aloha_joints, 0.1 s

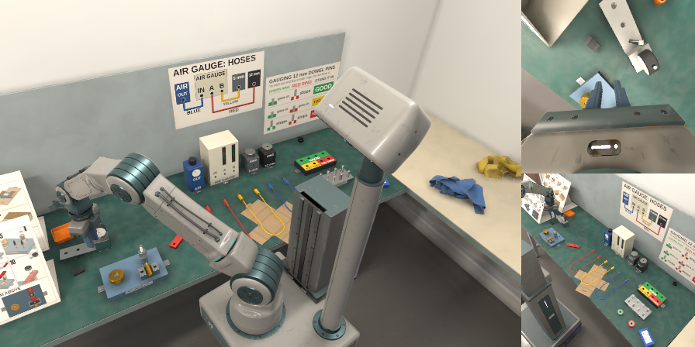R joints 54 48 -13 81 12 53 -29, 338 -532 931, -1 1 -100, -67 -75 0, 22. Torso joints 561. Base. Camera 417 445 1908, -48 -61 -63, -80 60 3
[0.946, 0.835, -0.229, 1.415, 0.210, 0.926, -0.502, 0.20, 0.561, 0.000, 0.000, 0.000]

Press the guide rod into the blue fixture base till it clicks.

[1.034, 0.952, -0.169, 1.123, 0.159, 1.085, -0.715, 0.20, 0.561, 0.000, 0.000, 0.000]
